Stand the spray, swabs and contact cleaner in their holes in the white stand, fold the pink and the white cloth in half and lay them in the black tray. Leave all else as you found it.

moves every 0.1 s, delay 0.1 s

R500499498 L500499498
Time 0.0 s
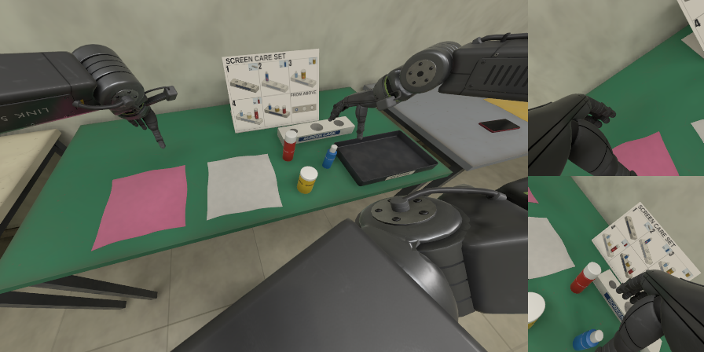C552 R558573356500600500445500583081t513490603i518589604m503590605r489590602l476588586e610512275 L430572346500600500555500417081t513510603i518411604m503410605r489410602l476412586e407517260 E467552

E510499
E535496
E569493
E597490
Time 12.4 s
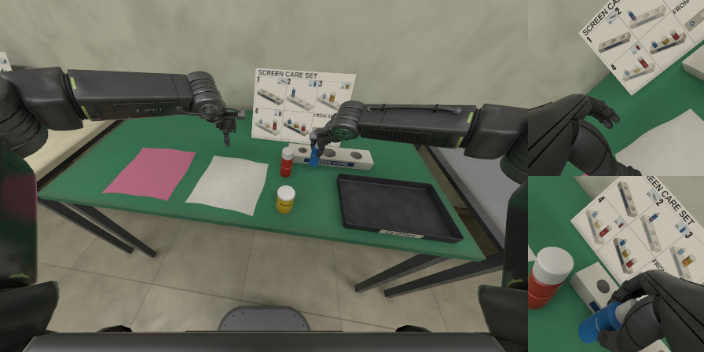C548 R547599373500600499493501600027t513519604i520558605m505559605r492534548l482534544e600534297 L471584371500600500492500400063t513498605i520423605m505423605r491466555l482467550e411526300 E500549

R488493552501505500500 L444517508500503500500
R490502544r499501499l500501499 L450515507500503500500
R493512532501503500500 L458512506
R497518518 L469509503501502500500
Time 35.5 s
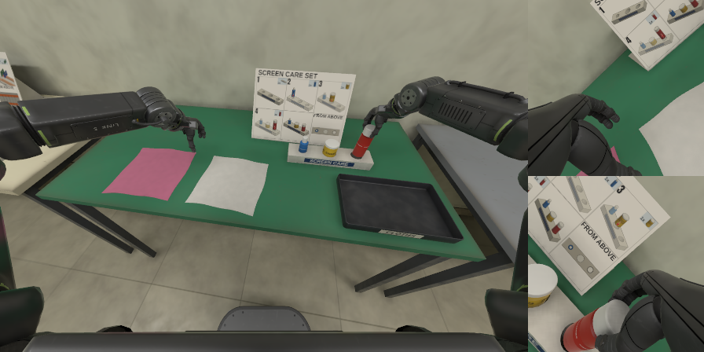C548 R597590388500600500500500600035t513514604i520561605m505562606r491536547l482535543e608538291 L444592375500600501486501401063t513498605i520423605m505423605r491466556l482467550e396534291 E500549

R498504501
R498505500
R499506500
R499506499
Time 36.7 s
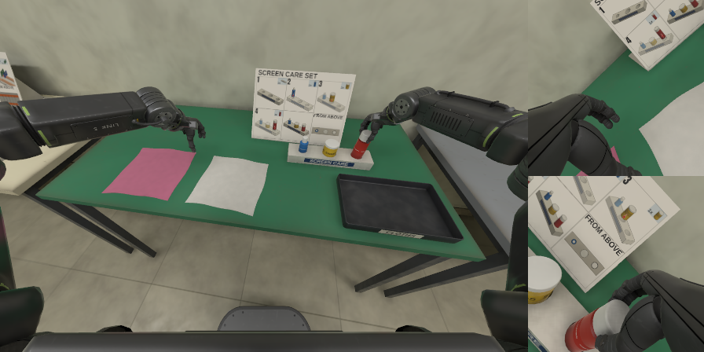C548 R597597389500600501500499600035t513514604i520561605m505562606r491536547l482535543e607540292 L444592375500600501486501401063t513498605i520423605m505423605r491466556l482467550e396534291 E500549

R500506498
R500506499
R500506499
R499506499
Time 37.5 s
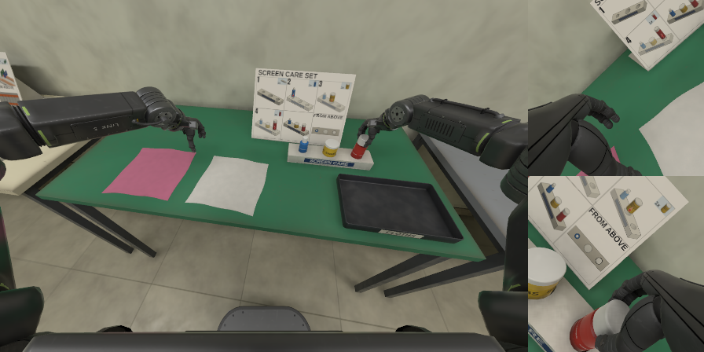C548 R597602389500600501500499600035t513514604i520561605m505562606r491536547l482535543e607543292 L444592375500600501486501401063t513498605i520423605m505423605r491466556l482467550e396534291 E500549

R499499498
R500498499
hold
R500499499
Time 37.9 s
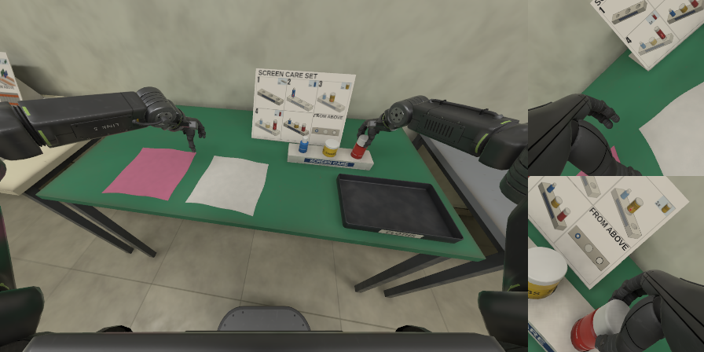C548 R597602389500600501500499600035t513514604i520561605m505562606r491536547l482535543e607543292 L444593375500600501486501401063t513498605i520423605m505423605r491466556l482467550e397534291 E500549

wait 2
Rt501518497
R500498499t500509499i499495499m500495499 L500500499
R500496499t500499500i500501500m500500501 L500500500
R499490499m500501500
R499482498t500499500i500502500m500502500
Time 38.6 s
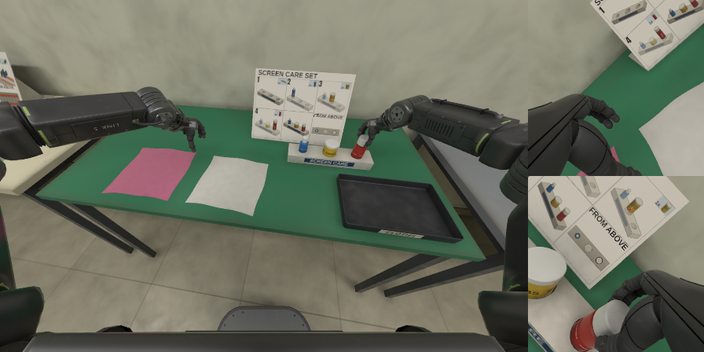C548 R597602389500600500500500600037t512512605i520561605m505562606r491536547l482535543e607543292 L444593375500600501486501401063t513498605i520423605m505423605r491466556l482467550e397534291 E500549

R498470498t500499500i500502500m500502499
R495462497t500497500i500503500m500503500
R485463495500501500500t500492500i500510500m500509500r500498502l500500501
R472470493t500489500i500514500m500513500r500498505l500498505
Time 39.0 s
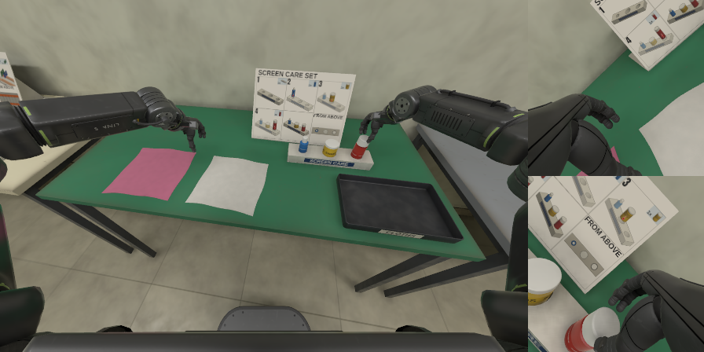C548 R596594389500600501500499600042t512510605i520564605m505565606r491536547l482535543e607540291 L444593375500600501486501401063t513498605i520423605m505423605r491466556l482467550e397534291 E500549

R458482491500502500500t500493500l500499503e494483502
R448493489500502500500l501498503e491485505
R442501488500502500500r501500502l501499502e488486507
R438504487500502500500l501499502
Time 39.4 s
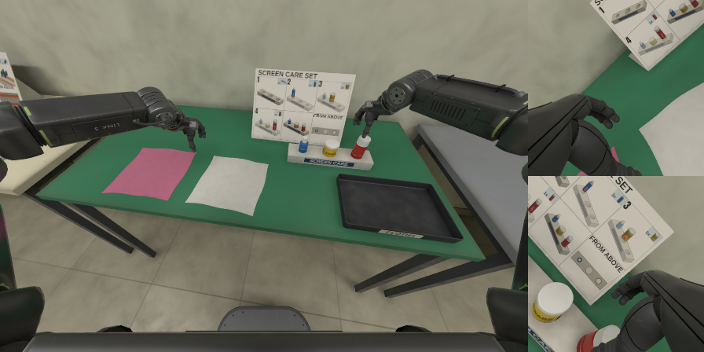C548 R585587387500600501502499600063t512501605i520577606m505577606r491534552l482533546e607534291 L444593375500600501486501401063t513498605i520423605m505423605r491466556l482467550e397534292 E500549

R436504486500502500500r500500502
R435504486500502500500r500500502l500500501
R435503486500502500500l500500501e474492518
R435503486500503500500e470491519
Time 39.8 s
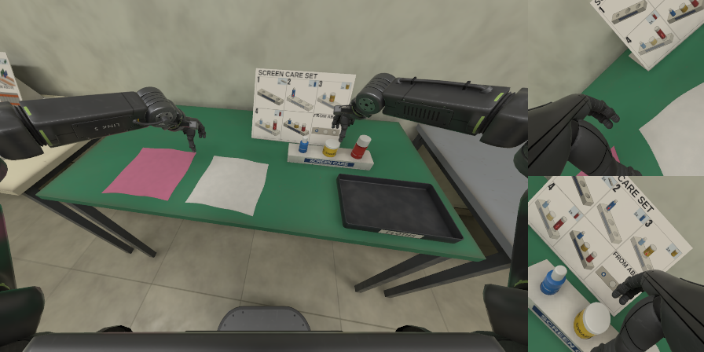C548 R564588383500600501505499600064t512501605i520578605m505578606r492533554l482532548e602531295 L444593375500600501486501401063t513498605i520423605m505423605r491466556l482467550e397534291 E500549

R436503486r500500501l500500501e467492520
R436504486500503500500e464494520
R436504486l500501501e462496520
R436504487500502501500e459499520
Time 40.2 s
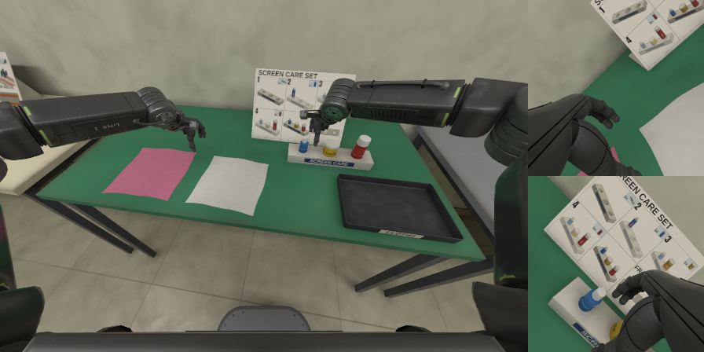C548 R542589378501600501508499600064t512501605i520578605m505578606r492533555l482532550e592528301 L444593375500600501486501401063t513498605i520423605m505423605r491466556l482467550e397534291 E500549

R435504487500502501500e456500519
R435504486500502501500e453500517
R436504486500502500500e451501515
R437504486500502500500e450503513
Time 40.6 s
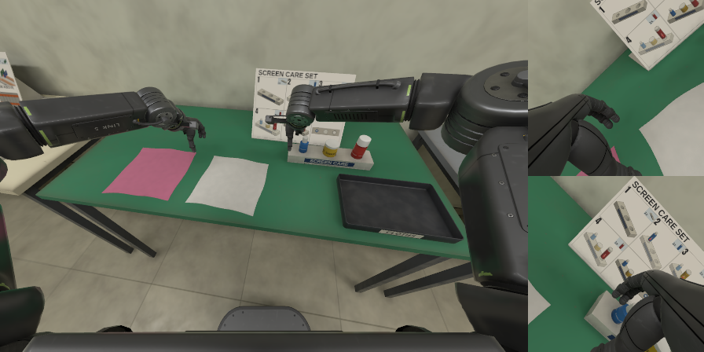C548 R521591374500600501511499599064t512501605i520578605m505578606r492533555l482533550e578527307 L444593375500600501486501401063t513498605i520423605m505423605r491466556l482467550e397534291 E500549

R441504487500502500500e450505511
R447503488500502501500e455506508
R459502491e463505505
R471501493500501500500
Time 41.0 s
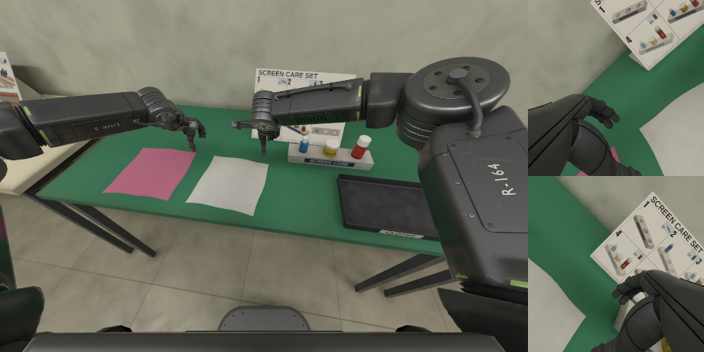C548 R501593370501600501513499599064t512501605i520578605m505578606r492533555l482533550e562528310 L444593375500600501486501401063t513498605i520423605m505423605r491466556l482467550e397534291 E500549

R484501495
hold
hold
R501499499
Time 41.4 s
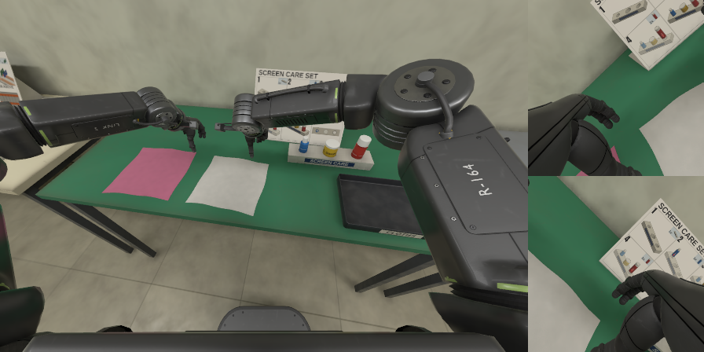C548 R493593369501600500514499599064t512501605i520578605m505578606r492533555l482533550e555528311 L444593375500600501486501401063t513498605i520423605m505423605r491466556l482467550e397534291 E500549

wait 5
R502499498
hold
hold
R501499499
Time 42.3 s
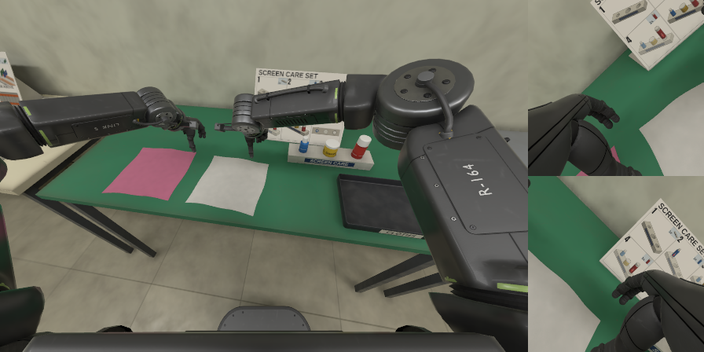C548 R493593369501600501514499599064t512501605i520578605m505578606r492533555l482533550e555528311 L444593375500600501486501401063t513498605i520423605m505423605r491466556l482467550e397534291 E500549

hold
hold
B500502500
B501509500
B501519500
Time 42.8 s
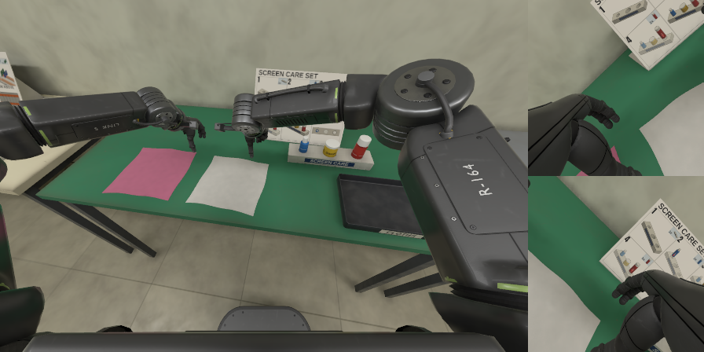C548 R493593369501600501514499599064t512501605i520578605m505578606r492533555l482533550e555528311 L444593375500600501486501401063t513498605i520423605m505423605r491466556l482467550e397534291 E500549

B502530500
B502540500
B503548500
B503555500
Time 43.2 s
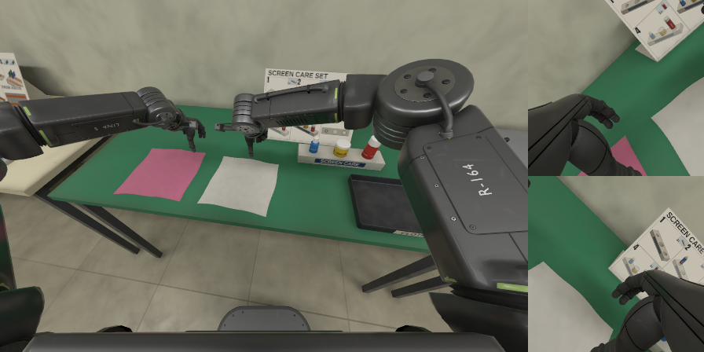C548 R492593369501600501514499599064t512501605i520578605m505578606r492533555l482533550e557528311 L444593375500600501486501401063t513498605i520423605m505423605r491466556l482467550e399534291 E500549

B503560499
B504563499
B504565500
B504565500
